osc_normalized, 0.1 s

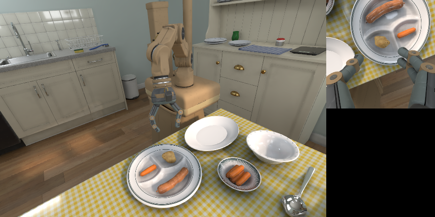R 371 -349 143, 32 -17 -93, -35 -94 5, 53, tips 0 -34 123, 10 33 123, -10 34 124. Camera 732 -586 458, -73 46 -50, 57 81 -8

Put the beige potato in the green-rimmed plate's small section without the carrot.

done
